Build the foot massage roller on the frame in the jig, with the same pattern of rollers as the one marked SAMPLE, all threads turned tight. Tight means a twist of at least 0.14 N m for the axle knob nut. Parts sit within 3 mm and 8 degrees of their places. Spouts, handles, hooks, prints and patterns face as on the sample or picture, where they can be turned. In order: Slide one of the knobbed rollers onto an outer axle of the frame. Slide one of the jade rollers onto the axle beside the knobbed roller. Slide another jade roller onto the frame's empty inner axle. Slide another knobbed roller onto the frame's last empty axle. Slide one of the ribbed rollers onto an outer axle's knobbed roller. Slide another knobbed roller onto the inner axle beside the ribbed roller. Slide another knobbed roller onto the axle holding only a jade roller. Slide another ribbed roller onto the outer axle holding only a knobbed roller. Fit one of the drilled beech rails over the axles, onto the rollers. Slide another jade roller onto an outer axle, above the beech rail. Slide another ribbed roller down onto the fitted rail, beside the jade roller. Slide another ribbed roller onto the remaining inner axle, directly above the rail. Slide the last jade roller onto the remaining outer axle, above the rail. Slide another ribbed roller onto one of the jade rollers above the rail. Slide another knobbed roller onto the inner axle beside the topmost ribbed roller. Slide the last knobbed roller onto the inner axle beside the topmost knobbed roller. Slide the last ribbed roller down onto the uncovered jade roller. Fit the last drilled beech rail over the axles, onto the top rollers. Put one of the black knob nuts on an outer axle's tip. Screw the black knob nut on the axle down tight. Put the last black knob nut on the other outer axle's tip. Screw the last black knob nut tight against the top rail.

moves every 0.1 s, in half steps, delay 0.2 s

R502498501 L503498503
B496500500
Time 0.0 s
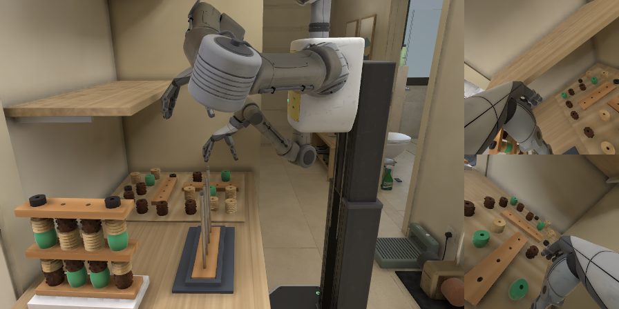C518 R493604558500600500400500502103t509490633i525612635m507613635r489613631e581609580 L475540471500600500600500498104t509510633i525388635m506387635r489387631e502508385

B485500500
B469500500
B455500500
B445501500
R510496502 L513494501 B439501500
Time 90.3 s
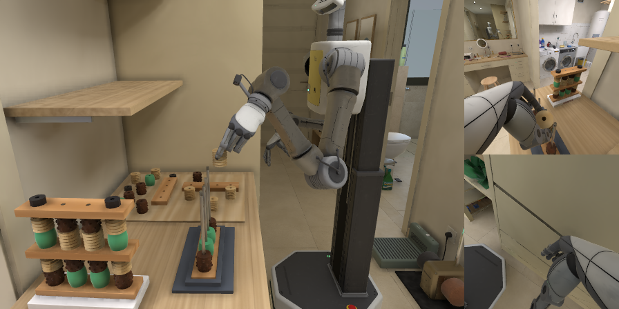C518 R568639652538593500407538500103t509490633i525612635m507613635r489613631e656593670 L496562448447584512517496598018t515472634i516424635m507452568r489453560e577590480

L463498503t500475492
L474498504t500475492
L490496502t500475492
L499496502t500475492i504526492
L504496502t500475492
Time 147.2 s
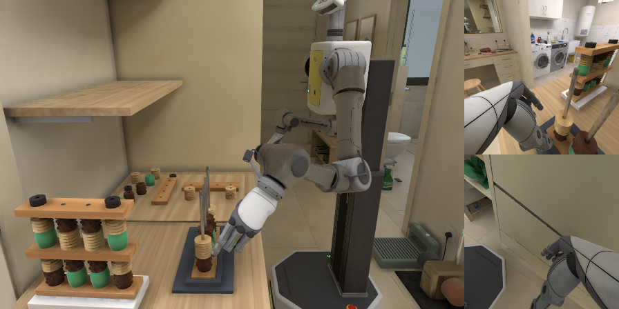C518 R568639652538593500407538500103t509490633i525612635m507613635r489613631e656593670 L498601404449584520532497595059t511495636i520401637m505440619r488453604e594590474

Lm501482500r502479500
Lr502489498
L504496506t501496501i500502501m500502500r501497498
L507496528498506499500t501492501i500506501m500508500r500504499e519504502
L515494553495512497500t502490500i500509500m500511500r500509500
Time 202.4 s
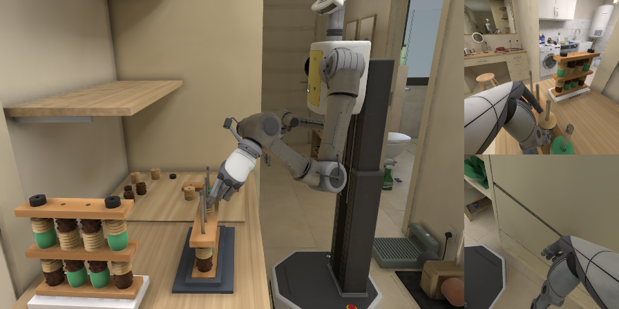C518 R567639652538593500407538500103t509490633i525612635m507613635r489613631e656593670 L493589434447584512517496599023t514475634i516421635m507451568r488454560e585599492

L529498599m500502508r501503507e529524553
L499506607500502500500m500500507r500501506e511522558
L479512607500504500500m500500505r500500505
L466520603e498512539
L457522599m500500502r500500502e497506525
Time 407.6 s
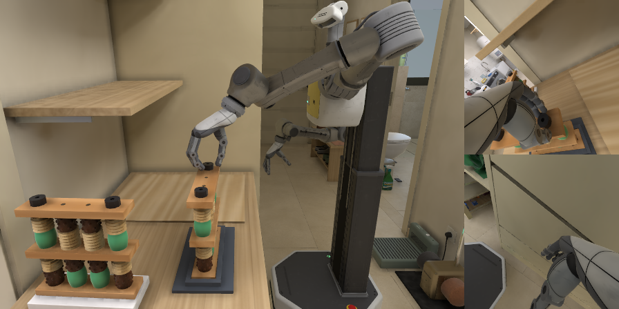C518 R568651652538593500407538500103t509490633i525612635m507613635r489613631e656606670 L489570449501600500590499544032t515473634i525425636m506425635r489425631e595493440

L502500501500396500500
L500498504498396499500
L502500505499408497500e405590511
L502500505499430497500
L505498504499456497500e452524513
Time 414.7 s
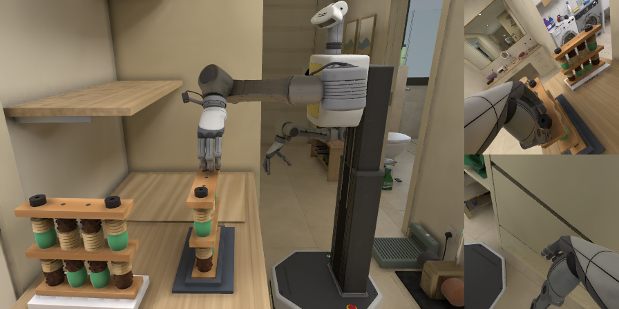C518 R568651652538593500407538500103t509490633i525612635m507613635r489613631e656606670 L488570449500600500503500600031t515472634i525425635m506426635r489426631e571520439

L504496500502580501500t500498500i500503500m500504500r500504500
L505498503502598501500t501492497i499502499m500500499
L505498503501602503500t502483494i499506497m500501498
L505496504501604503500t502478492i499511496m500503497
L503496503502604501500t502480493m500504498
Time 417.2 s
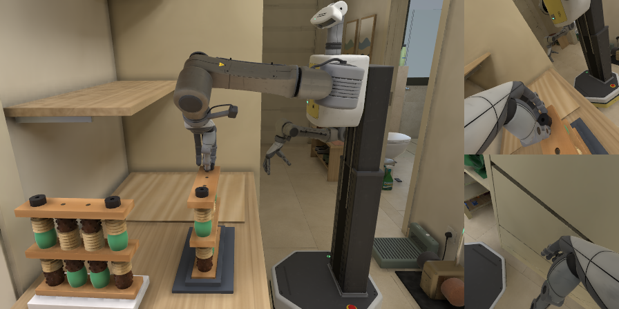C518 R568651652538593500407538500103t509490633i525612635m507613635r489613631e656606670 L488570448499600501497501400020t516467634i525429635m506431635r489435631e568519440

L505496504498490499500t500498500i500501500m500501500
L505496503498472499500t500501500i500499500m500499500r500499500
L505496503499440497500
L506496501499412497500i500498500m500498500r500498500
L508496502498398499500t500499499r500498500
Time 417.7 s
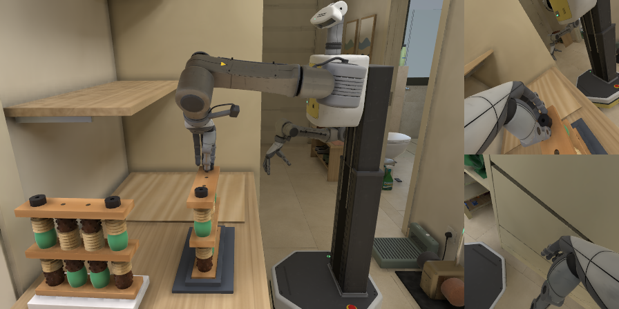C518 R567652652538593500407538500103t509490633i525612635m507613635r489613631e656606670 L488570448499600500510500401024t515470634i525429635m506431635r489434632e573516439

L507498503499396502500t500502499i500496500m500496500r500496500
L505498503499396502500i500498500
L504500502499402502500m500498499
L501500503499412502500m500499500r500497500
L503500503499422502500t500501501r500495500
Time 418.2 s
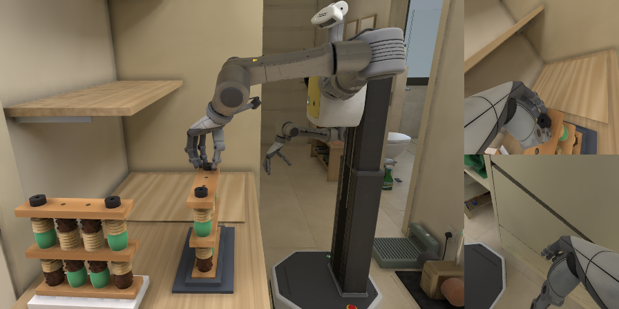C518 R568651652538593500407538500103t509490633i525612635m507613635r489613631e656606670 L488570448501600500583499445030t515472633i525425635m506426635r489430632e593496439

L504498506499426502500
L503498508501426503500
L503498508501424503500
L502498505499416502500
L500498504497406501500
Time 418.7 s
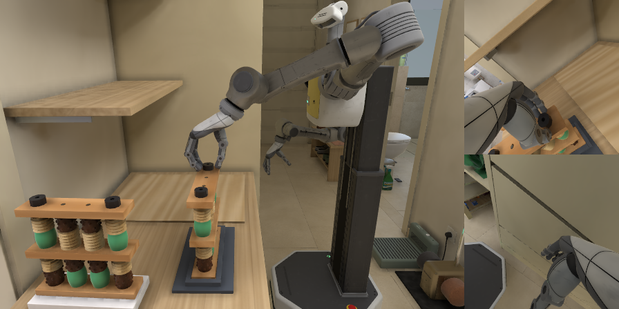C518 R568651652538593500407538500103t509490633i525612635m507613635r489613631e656606670 L488570448501600500599499511032t515473634i525425635m506425635r489425632e596490441

L499498502499400502500e456574480
L499498502499398502500
L500498504498396499500
L503500503499398497500
L502498505499414497500
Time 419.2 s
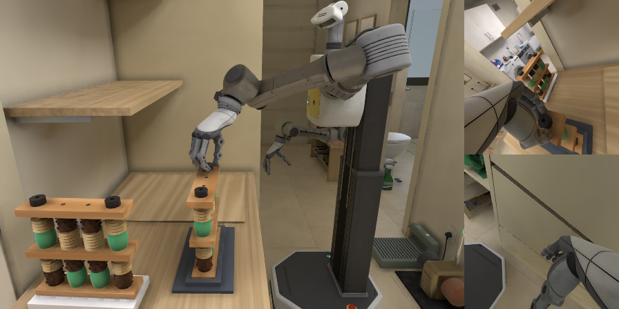C518 R568651652538593500407538500103t509490633i525612635m507613635r489613631e656606670 L488570448499600501557500582032t515473634i525425635m506425635r489425632e584508437

L502498505497438497500
L505498504497464497500
L505498504499486497500
hold
L503498503500500500500
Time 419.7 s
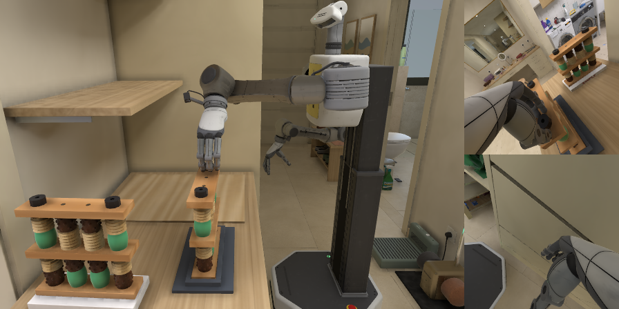C518 R567652652538593500407538500103t509490633i525612635m507613635r489613631e656606670 L488570448500600500503500600032t515473634i525425635m506425635r489425632e571521439

hold
hold
L501498503500508500500t500498500r500501500
L501496503500520500500t501495500i500504500m501503500r500505500
L503496503500550500500t501492500i500507500m501507500r500508500
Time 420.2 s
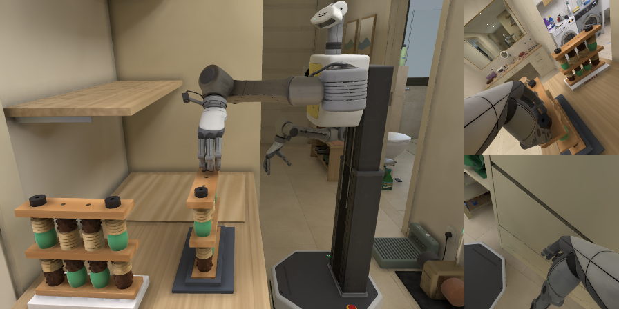C518 R567652652538593500407538500103t509490633i525612635m507613635r489613631e656606670 L488570449500600500504500600031t515473634i525425635m506425635r489425632e571521439

L504496502500580500500t502490500i500510500m500509500r500510500
L505498503500598500500t500499500i500505500m499500500r500504500
L507498503500604500500t501491497i499502499m500500499
L505498503502604501500t502483494i498505497m500503498
L504498500502602501500t502478492i498510496m500506497
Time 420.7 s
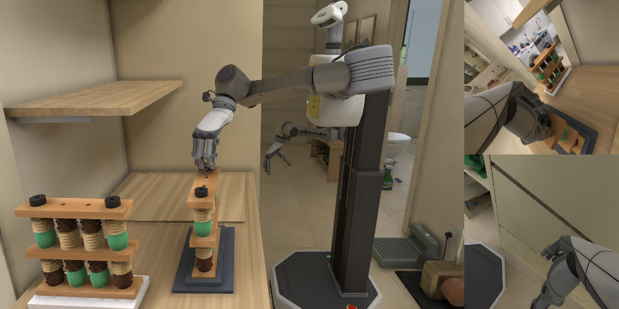C518 R568651652538593500407538500103t509490633i525612635m507613635r489613631e656606670 L488570449501600499566500575022t515468635i526431636m506428635r489434632e588505438

L504496500501596503500t501481493
L503496499501588503500t501481494i498512497m500508498r500501500
L501496498502582501500t501481494
L502496496502578501500t501481494
L502496496502574501500t501480493i499512496
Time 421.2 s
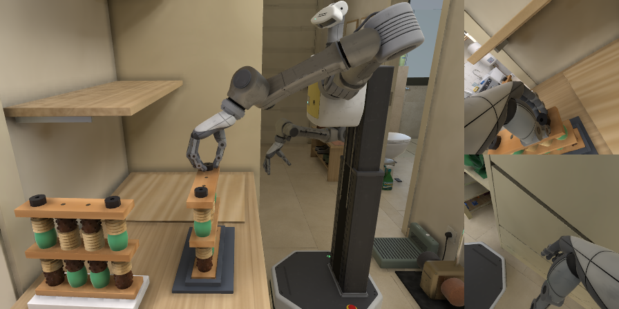C518 R568651652538593500407538500103t509490633i525612635m507613635r489613631e656606670 L488571449501600499600499503020t516466634i525431635m506429635r489434632e596490441

L501496498500578500500t501480493
L500496500500584500500t501480493
L500496500500592500500t501480493
L500496500501598498500t501480493e435580488
L499496502501604498500t501480493
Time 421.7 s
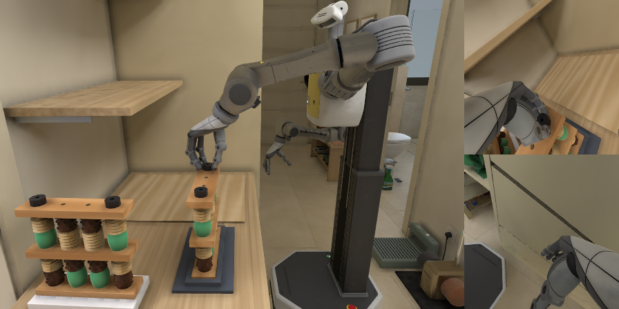C518 R568651652538593500407538500103t509490633i525612635m507613635r489613631e656606670 L489571448500600499578500437020t516466634i525431635m507429635r489435632e590500439

L499496502501604498500t501481494
L501496503501594498500t501481494
L503496503501572498500t500481493
L502496505501546498500t500481493
Lt500480493
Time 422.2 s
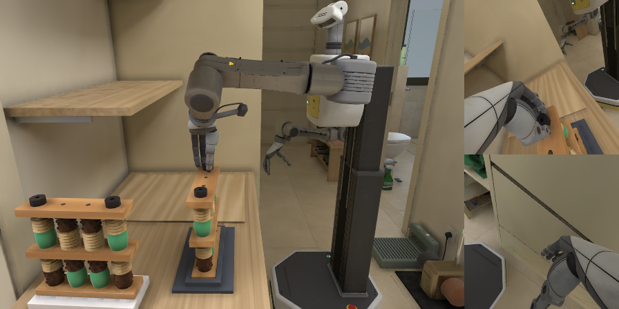C518 R567651652538593500407538500103t509490633i525612635m507613635r489613631e656606670 L488571448499600500507500400020t516466634i525431635m506429635r489435632e571518439

L502494505498506499500t500480494i498511497
L502494505498502499500t500480494
Lt500480494
Lt500479493
L500496504500496500500t500488497i499506498m500504499
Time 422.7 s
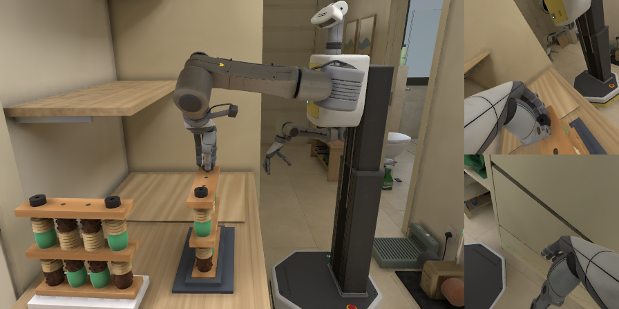C518 R568651652538593500407538500103t509490633i525612635m507613635r489613631e656606670 L488571448500600500497500400020t516467634i525432635m506429635r489435632e568520440

L502496505500490500500t500499500i500501500m500501500
L503496503500470500500t500501500i500499500m500499500r500499500e528478493
L503496503500436500500
L503496503500410500500i500499500m500499500r500498500
L505496503499400502500t500500499i500499500m500498500r500498500
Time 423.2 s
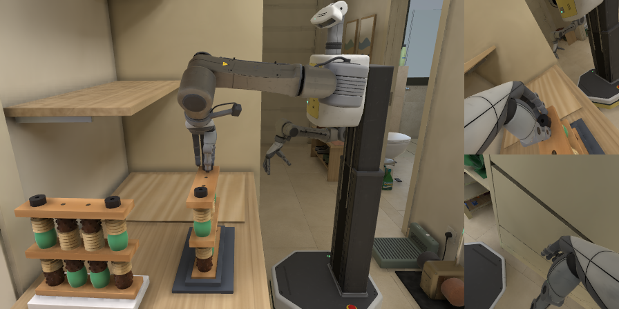C518 R567652652538593500407538500103t509490633i525612635m507613635r489613631e656606670 L488571448501600499520499402025t515470635i525430636m506428635r489434632e574515439

L504496502501396503500t500503500i500496500m500495500r500495500
L503496503501396503500t499504500i499495500m500497500r500493500
L503498503499402502500m500499500r500493500
L503498503499414502500t500501500i500499500
L503498503500422504500
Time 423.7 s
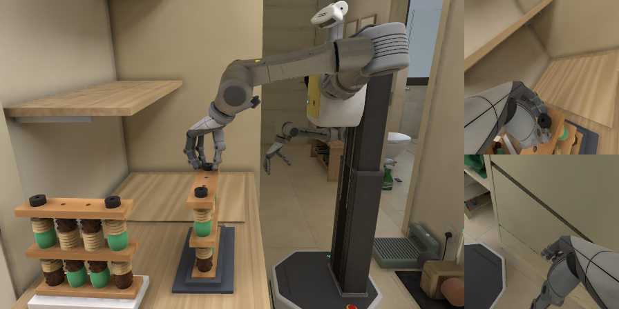C518 R568651652538593500407538500103t509490633i525612635m507613635r489613631e656606670 L488570448502600499589498454033t515474634i525425636m507424635r489426632e593496439

L502498505501426503500
L501498507501426503500
L502498505499422502500
L500498504499414502500
L499498502499404502500
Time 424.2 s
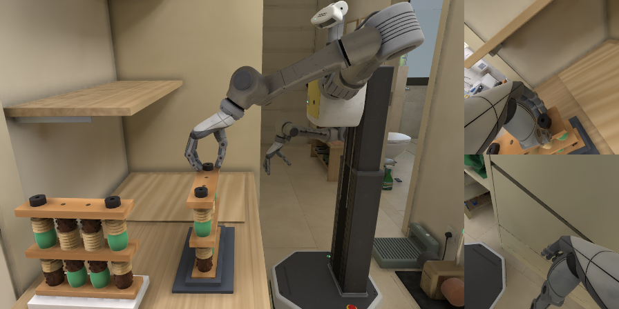C518 R568651652538593500407538500103t509490633i525612635m507613635r489613631e656606670 L488570449501600500598499521032t515474634i525425636m506425635r489424632e596491441

L499498502497398501500
L502498501497396501500e433602482
L501498503498396499500
L501498503499400497500
L502498505499418497500
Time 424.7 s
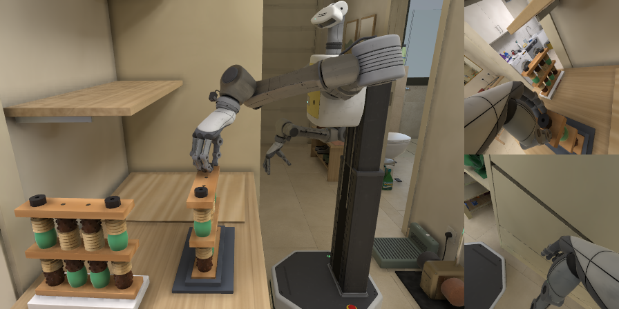C518 R568651652538593500407538500103t509490633i525612635m507613635r489613631e656606670 L488570448499600500546500589032t515474634i525425636m506425635r489424632e584511437

L502498505499442497500e441536513
L503498503499468497500
hold
hold
L503498503
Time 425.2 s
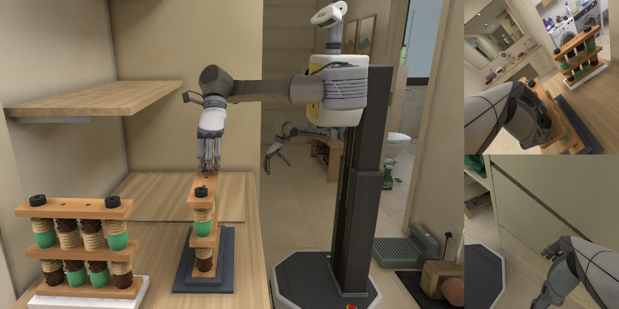C518 R568652652538593500407538500103t509490633i525612635m507613635r489613631e656606670 L488570449500600500503500600032t515474634i525425636m506425635r489424632e571520439

Lt500498500i500503500m500502500r500502500
L503498503500506500500t501495500i500506500m500505500r500506500
L504498502500516500500t501492500i500509500m500508500r500509500
L504498500500548500500t502490500m500510500r500510500
L504498502500580500500t500497499i499503499m500501499r500505500
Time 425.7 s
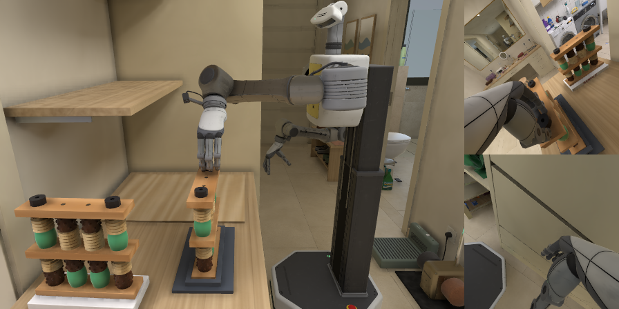C518 R567652652538593500407538500103t509490633i525612635m507613635r489613631e656606670 L488570449500600500508500600024t515470634i525430636m506429636r489430632e572520439

L505498503500598500500t501488496i499506497m500501498
L505498503502602501500t502480493i498510496m500503497
L504496502502604501500t502479493i498512496m500506498
L504496500502604501500t502479493i498513496m500507498r500501500
L504496500501598503500t501480494
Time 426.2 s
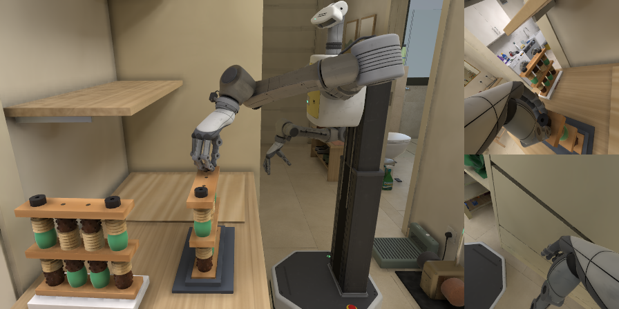C518 R568651652538593500407538500103t509490633i525612635m507613635r489613631e656606670 L488571449501600500577499564021t516468634i525431635m507430635r489435632e591500438

L504496500501588503500t501480494
L504496500502582501500t501481494
L503496497502578501500t501481494
L501496498500574500500t501481494
L503496499500576500500t501481494
